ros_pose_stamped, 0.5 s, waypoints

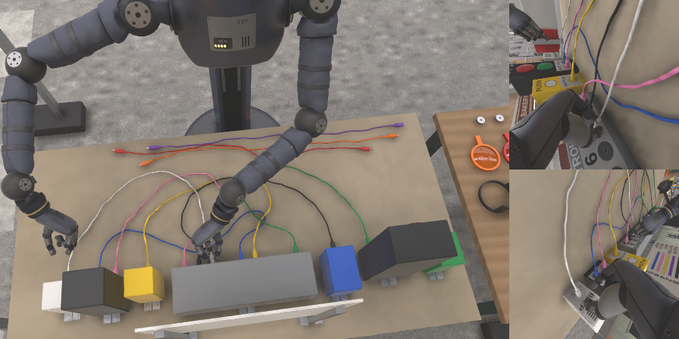R 574 -524 111, 74 -25 -63, -1 93 -38, 11, tips 15 28 124, 15 65 126, 6 43 74, -10 40 66, -21 39 59. L 627 -117 48, 74 12 -66, -4 99 14, 1, tips 14 -34 124, 16 -57 126, 7 -45 63, -10 -43 56, -22 -42 51. Base. Camera 867 -46 1274, -38 6 -92, 11 99 2
right_pose: {position: {x: 0.5743, y: -0.5243, z: 0.1114}, orientation: {x: -0.082, y: 0.899, z: -0.173, w: 0.393}}
right_gripper: {position: 0.0108}
right_thumb: {thumb_x: 0.0149, thumb_y: 0.0285, thumb_z: 0.1244}
right_index: {index_x: 0.0153, index_y: 0.0651, index_z: 0.1255}
right_middle: {middle_x: 0.0065, middle_y: 0.0434, middle_z: 0.0739}
right_ring: {ring_x: -0.0100, ring_y: 0.0401, ring_z: 0.0661}
right_little: {little_x: -0.0211, little_y: 0.0391, little_z: 0.0594}
left_pose: {position: {x: 0.6269, y: -0.1167, z: 0.0484}, orientation: {x: 0.011, y: 0.911, z: 0.073, w: 0.405}}
left_gripper: {position: 0.0015}
left_thumb: {thumb_x: 0.0144, thumb_y: -0.0343, thumb_z: 0.1239}
left_index: {index_x: 0.0164, index_y: -0.0567, index_z: 0.1259}
left_middle: {middle_x: 0.0066, middle_y: -0.0448, middle_z: 0.0628}
left_ring: {ring_x: -0.0100, ring_y: -0.0434, ring_z: 0.0556}
left_little: {little_x: -0.0219, little_y: -0.0416, little_z: 0.0510}
base: {forward: 0.0000, left: 0.0000, turn_left: 0.000}

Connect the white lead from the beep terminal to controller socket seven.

right_pose: {position: {x: 0.5751, y: -0.5244, z: 0.1109}, orientation: {x: -0.082, y: 0.900, z: -0.173, w: 0.393}}
right_thumb: {thumb_x: 0.0149, thumb_y: 0.0282, thumb_z: 0.1244}
right_index: {index_x: 0.0153, index_y: 0.0651, index_z: 0.1254}
right_middle: {middle_x: 0.0064, middle_y: 0.0435, middle_z: 0.0740}
right_ring: {ring_x: -0.0101, ring_y: 0.0400, ring_z: 0.0661}
right_little: {little_x: -0.0213, little_y: 0.0396, little_z: 0.0590}
left_pose: {position: {x: 0.6360, y: -0.1142, z: 0.0479}, orientation: {x: 0.011, y: 0.911, z: 0.074, w: 0.406}}
left_gripper: {position: 0.0000}
left_thumb: {thumb_x: 0.0154, thumb_y: -0.0588, thumb_z: 0.1141}
left_index: {index_x: 0.0202, index_y: -0.0327, index_z: 0.1149}
left_ring: {ring_x: -0.0101, ring_y: -0.0437, ring_z: 0.0554}
left_little: {little_x: -0.0215, little_y: -0.0416, little_z: 0.0511}
base: {forward: 0.0001, left: 0.0000, turn_left: 0.000}
